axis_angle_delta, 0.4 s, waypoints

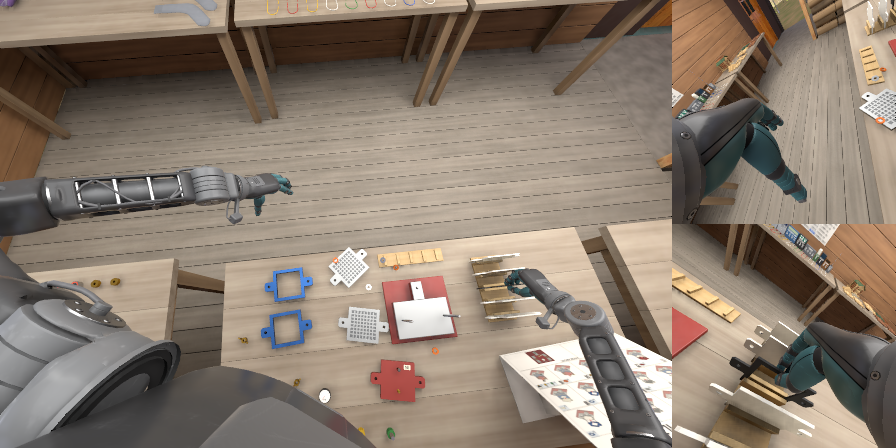R 529 -456 113, 0 1 -100, 85 53 1, 0, tips 15 38 124, 21 52 125, 4 53 125, -13 52 122. L 403 332 252, 0 0 -100, -91 42 0, 96, tips 15 12 123, 21 -106 124, 4 -106 125, -13 -107 122. Base. Camera 208 24 922, 30 15 -94, 44 -90 0

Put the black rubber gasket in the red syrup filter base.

right position: 0.0 0.0 3.3; rotation: 0.47 -0.12 -0.87 0.1; gripper: 0.0; thumb: 0.1 1.5 -0.6; index: -0.1 -0.7 -0.3; middle: 0.0 -0.4 -0.2; ring: 0.1 -0.4 -0.2
left position: 0.0 0.0 0.0
base: 0.0 0.0 0.0
